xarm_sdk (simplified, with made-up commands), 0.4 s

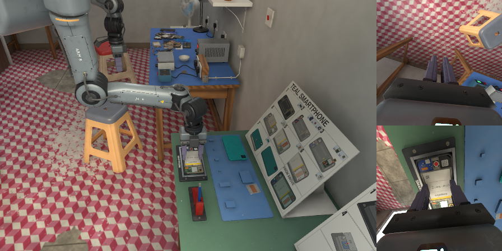R 263 -494 26, 0 0 -100, 64 -77 0, 50. L 455 70 167, -1 0 -100, 62 79 -1, 15. Base. Camera -405 -906 721, 68 44 -58, 56 -83 3
right.set_servo_cartesian([262.5, -494.2, 26.0, -180.0, 0.0, 39.9])
right.set_gripper_position(456)
left.set_servo_cartesian([455.0, 70.1, 166.6, -179.7, -0.2, 142.0])
left.set_gripper_position(133)
base.move(0.0, 0.0, 0.0)

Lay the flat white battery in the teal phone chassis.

right.set_servo_cartesian([261.5, -492.4, 25.0, -180.0, 0.0, 39.8])
right.set_gripper_position(401)
left.set_servo_cartesian([455.1, 70.2, 166.6, -179.7, -0.2, 142.0])
